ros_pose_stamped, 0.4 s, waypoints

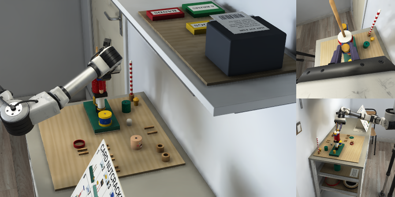R 720 -33 233, 1 79 -62, 100 -2 -1, 25. Base. Camera 351 -1685 1044, 28 83 -48, 95 -32 -1
pose: {position: {x: 0.7200, y: -0.0332, z: 0.2325}, orientation: {x: -0.642, y: -0.629, z: -0.310, w: 0.309}}
gripper: {position: 0.0251}
base: {forward: 0.0000, left: 0.0000, turn_left: 0.000}

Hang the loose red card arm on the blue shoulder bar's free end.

pose: {position: {x: 0.7200, y: -0.0332, z: 0.2325}, orientation: {x: -0.641, y: -0.631, z: -0.312, w: 0.305}}
gripper: {position: 0.0401}
base: {forward: 0.0001, left: 0.0000, turn_left: 0.000}
